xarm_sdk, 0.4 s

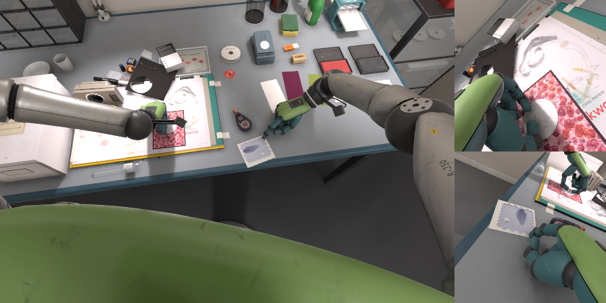R 508 -80 -14, -34 6 -94, -31 93 17, 0, tips 32 78 94, 29 110 121, 6 40 64, -10 38 59, -22 37 55. L 444 313 -1, 4 1 -100, -96 -28 -4, 5, tips 18 -32 107, 18 -61 108, 6 -44 74, -10 -40 66, -22 -39 59. Camera 107 14 681, 39 9 -92, 23 -97 0
right.set_servo_cartesian([508.1, -79.6, -13.6, 169.6, -17.4, -158.3])
right.set_gripper_position(0)
right.move_thumb(32.3, 78.3, 94.2)
right.move_index(28.8, 109.9, 121.3)
right.move_middle(5.7, 40.2, 63.6)
right.move_ring(-10.0, 37.9, 59.0)
right.move_little(-22.3, 37.4, 55.0)
left.set_servo_cartesian([444.3, 312.6, -1.3, -177.8, 0.2, -73.9])
left.set_gripper_position(46)
left.move_thumb(17.9, -32.3, 106.9)
left.move_index(17.9, -61.3, 108.0)
left.move_middle(6.1, -43.7, 74.5)
left.move_ring(-9.8, -40.3, 65.8)
left.move_little(-21.7, -38.9, 59.4)

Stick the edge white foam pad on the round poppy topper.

right.set_servo_cartesian([507.9, -80.7, -18.3, 170.8, -17.4, -158.6])
right.move_thumb(32.3, 78.2, 94.1)
right.move_index(25.8, 102.7, 123.7)
right.move_middle(5.7, 40.2, 63.5)
right.move_ring(-10.0, 38.0, 59.0)
right.move_little(-21.7, 37.7, 55.7)
left.set_servo_cartesian([443.3, 312.3, -1.2, -177.7, 0.2, -73.9])
left.set_gripper_position(47)
left.move_thumb(16.9, -32.3, 106.9)
left.move_index(17.2, -61.2, 108.0)
left.move_middle(5.7, -43.8, 73.9)
left.move_ring(-9.9, -40.7, 65.6)
left.move_little(-21.5, -38.9, 59.5)
